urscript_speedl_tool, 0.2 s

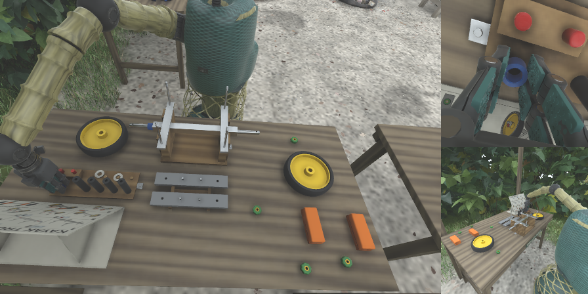R -528 730 315, 0 100 0, 100 0 -2, 22. Base. Camera 768, 6 82 57, 100 -8 0

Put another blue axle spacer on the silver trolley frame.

speedl(in_tool([0.007, 0.002, -0.090, 0.00, 0.00, 0.00]), a=5)
rq_move(225)
set_base([0.000, 0.000, 0.00])
